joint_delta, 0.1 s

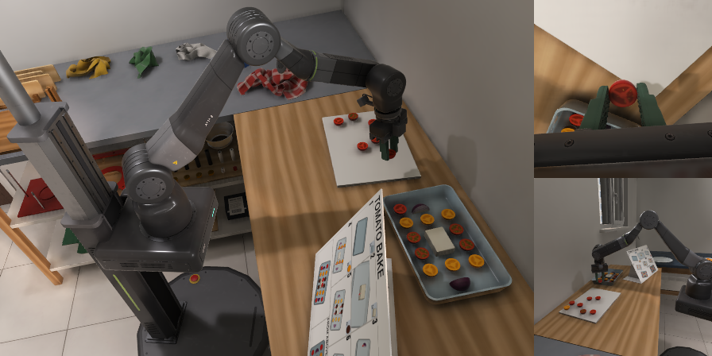R joints -26 57 58 -8 62 -111, 689 209 100, 11 -8 -99, 64 77 0, 32. Torso joints 531. Base. Camera 540 -705 938, -17 69 -71, 99 11 -13

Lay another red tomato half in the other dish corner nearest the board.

R544535426505535458498 B500500500
